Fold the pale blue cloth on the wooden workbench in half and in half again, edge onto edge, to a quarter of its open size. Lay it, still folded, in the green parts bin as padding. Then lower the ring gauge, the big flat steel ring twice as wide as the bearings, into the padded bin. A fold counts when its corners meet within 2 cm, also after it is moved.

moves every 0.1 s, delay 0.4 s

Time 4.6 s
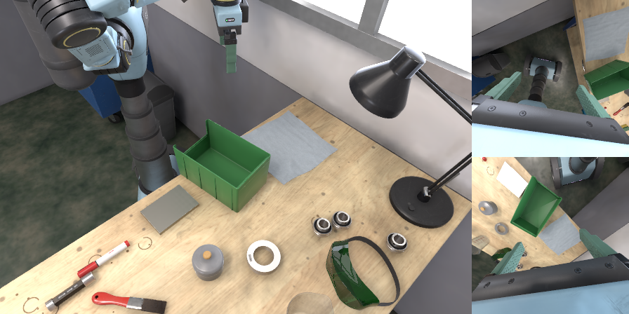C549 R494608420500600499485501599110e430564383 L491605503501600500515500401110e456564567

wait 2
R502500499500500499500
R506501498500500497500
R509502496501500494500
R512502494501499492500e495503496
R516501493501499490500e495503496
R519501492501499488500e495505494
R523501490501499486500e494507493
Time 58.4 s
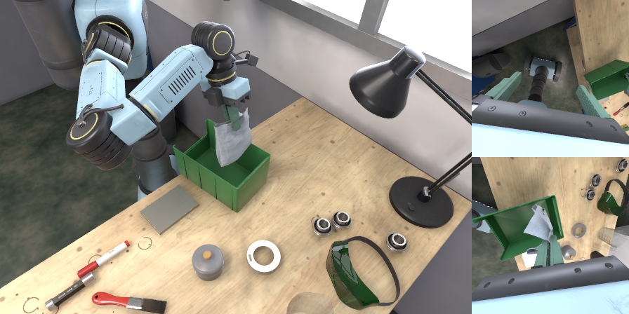C549 R499641394522596483573472437003e433617361 L491605503501600500515500401110e456564567

R501553498502498502500
R499552500503499503500
R493545505
R486537511501500501500
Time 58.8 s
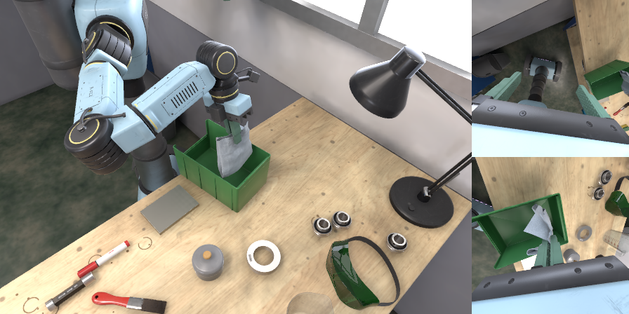C549 R500652394520597483574474438003e431620361 L491605503501600500515500401110e456564567

R481528515501500501500
R480522516
R480520515
R481519515e497497499
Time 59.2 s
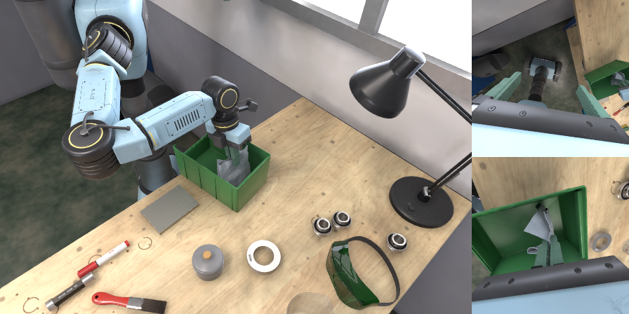C549 R498676395517598486576478439003e428624361 L491605503501600500515500401110e456564567

R483518513
R486518512
R488517510
R489514508
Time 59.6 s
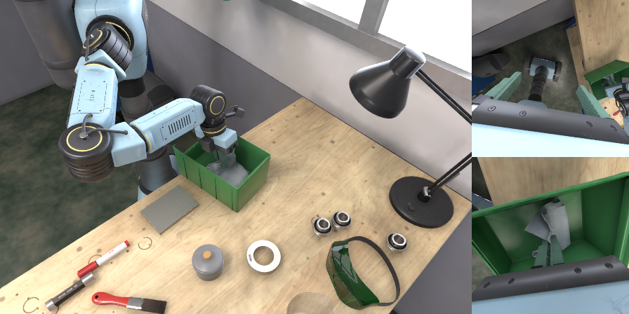C549 R491685401516598487576479438003e425626360 L491605503501600500515500401110e456564567

R494508505
R498503502
hold
hold
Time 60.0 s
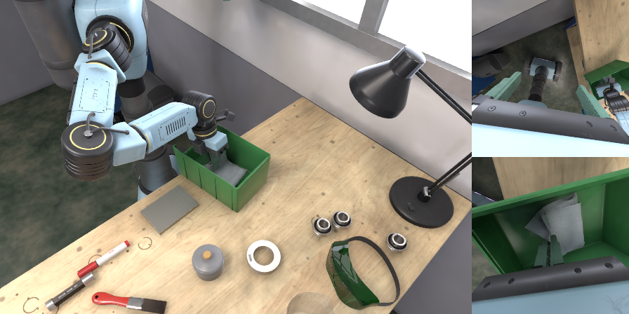C549 R484694406516598487576479438003e425625360 L491605503501600500515500401110e456564567

hold
R499498500500500500519
R498497501
R496495504
R492492506501500501500
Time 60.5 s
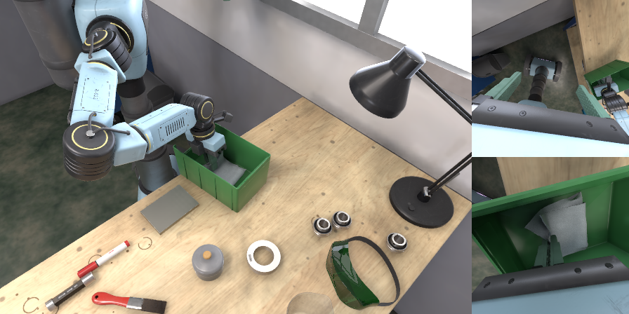C549 R483695407516598487576479438003e425624360 L491605503501600500515500401110e456564567

R489488508502500503500
R489484509503500504500
R494475506504500505500
R501466500504500505500
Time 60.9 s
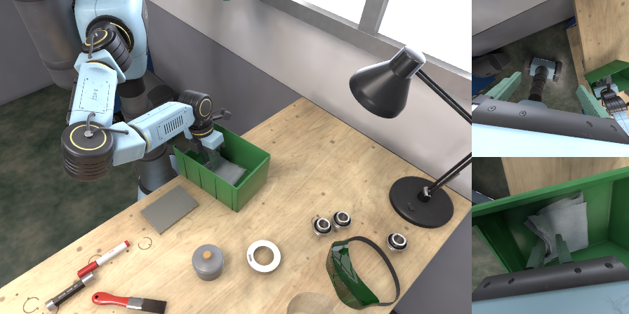C549 R481693408516598487576480438022e425625360 L491605503501600500515500401110e456564567

R511462493504500505500
R519462488504500505500
R524466485504500505500
R524470485503500504500
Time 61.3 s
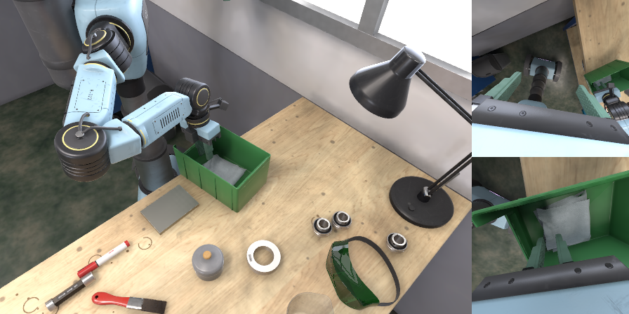C549 R478684411510599492577487438022e423625360 L491605503501600500515500401110e456564567

R519477488502500503500
R513485492501500502500
R507492496
R502497498500500500500
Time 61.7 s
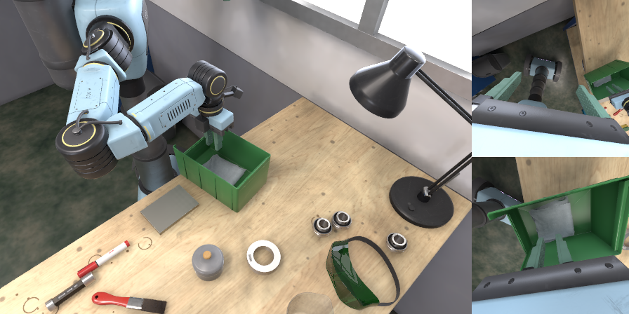C549 R486668406503600498578497437022e426623360 L491605503501600500515500401110e456564567

R500500500
R500501500
hold
hold
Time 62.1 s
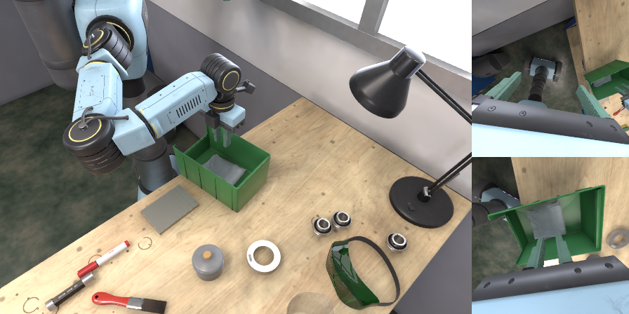C549 R491662403500600500578500437022e430620361 L491605503501600500515500401110e456564567

R504501489500500500540
R509501477500500500540
R514501466500500500540
R518501458500500500540
R520502453500500500540
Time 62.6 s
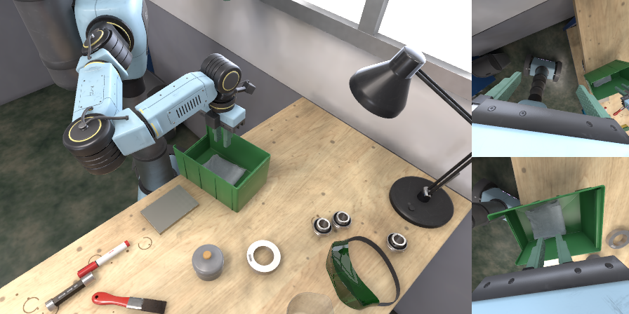C549 R491662402500600500578500437022e430620361 L491605503501600500515500401110e456564567

R521502451500500500539
R521502451
R520504451
R520510454
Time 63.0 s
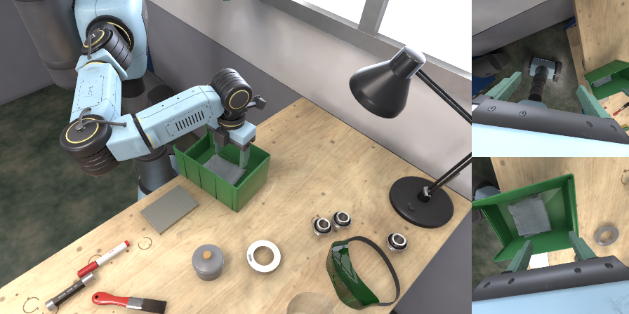C549 R498663386500600500578500437078e429621361 L491605503501600500515500401110e456564567

R519518456
R518526458
R517532461
R515533465
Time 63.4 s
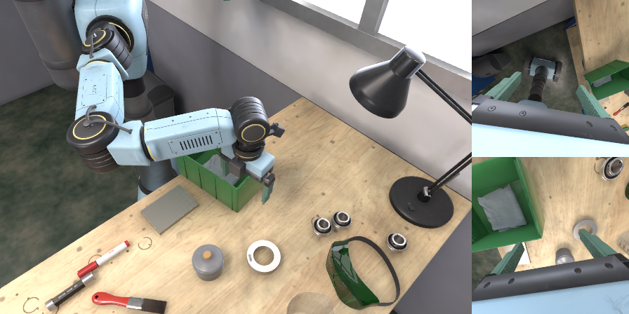C549 R507664364499600501578501437110e432619361 L491605503501600500515500401110e456564567

R514531469e526498510 Le500500500
R511524476
R508515483
R504509492499500499500
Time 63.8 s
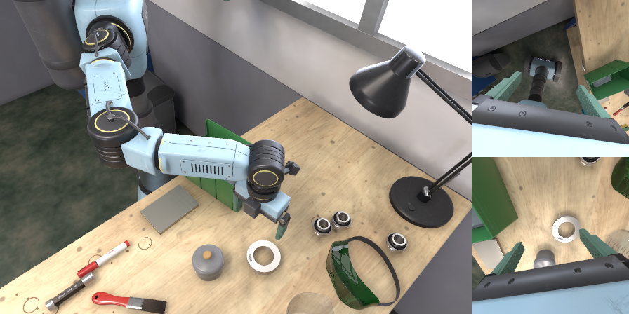C549 R514676347499600501578501437110e441618364 L491605503501600500515500401110e456564567

hold
R501500500
hold
R501501500
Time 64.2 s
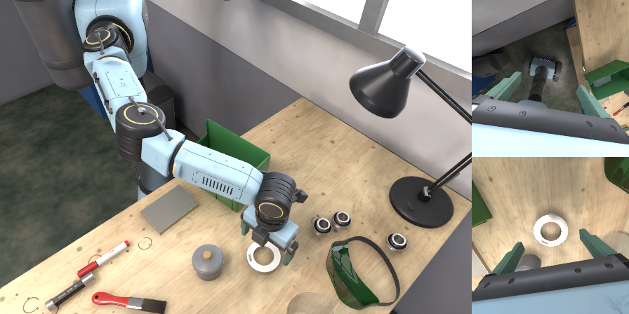C549 R518686337499600500578501437110e451618368 L491605503501600500515500401110e456564567

R500510501
R500519502
R501522502501500500500
R501521501
R500519501
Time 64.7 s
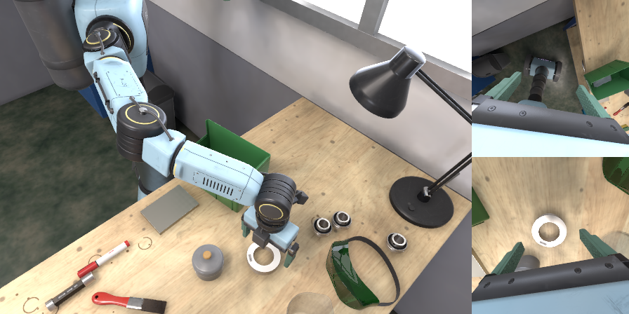C549 R518686337500600500578500437110e451619368 L491605503501600500515500401110e456564567

R500516501
R500509500
R500503499
hold
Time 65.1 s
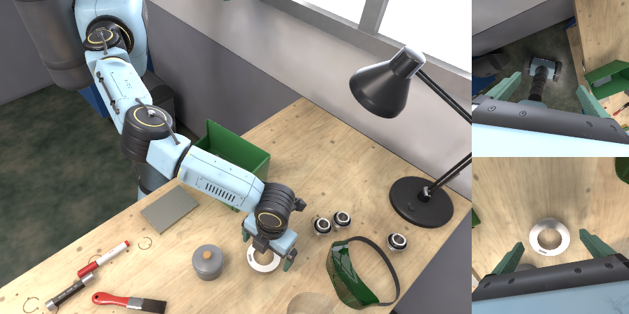C549 R519695338500600500578500437110e454621369 L491605503501600500515500401110e456564567

hold
R500500500500500500494
hold
hold
